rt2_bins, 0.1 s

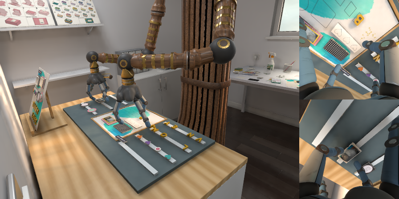R 589 -373 56, 0 0 -100, 100 0 0, 53, tips 0 -36 179, 144 0 159, 0 36 179, -146 0 157. L 620 119 78, 2 0 -100, -100 0 -2, 103, tips 0 68 179, 146 0 157, 0 -55 179, -146 0 157. Base. Camera 1046 874 505, -55 -75 -36, -79 60 -6

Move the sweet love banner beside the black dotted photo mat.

0 128 128 128 128 128 128 186 128 128 128 128 128 128 128 128 128 128 128 128 134 130 129 128 128 128 149 128 125 128 128 128 128 128 131 125 128 128 128 128 128 128
